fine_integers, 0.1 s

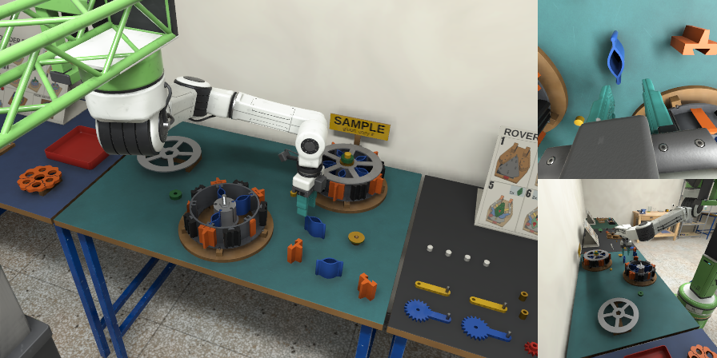R 708 -229 101, -1 1 -100, -99 14 1, 38. Base. Camera -288 -543 984, 73 32 -60, 40 -92 0
70770,-22876,10122,20564,-23743,-153,3778,0,0,0

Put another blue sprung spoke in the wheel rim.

71528,-25388,8584,19310,-24809,-24,3778,1,2,-3
